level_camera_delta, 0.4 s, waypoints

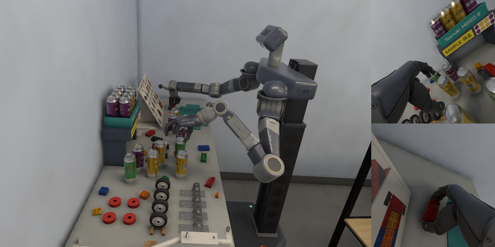R -63 732 1892, -13 99 4, 30 0 95, 57, tips 16 10 125, 23 83 125, 6 82 125, -10 40 61, -21 39 55. L -8 537 1026, -37 93 0, 93 37 0, 73, tips 15 -3 124, 24 -91 125, 6 -91 125, -10 -40 66, -21 -39 59. Base. Camera 1568, 3 42 91, 100 -6 0

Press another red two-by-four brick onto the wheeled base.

R499456490500498500485t503539490i499479497m500478495r500501496l500501497 L500500500500500500499t500501500i500500500m500500500r500500500l500500500 B500500500
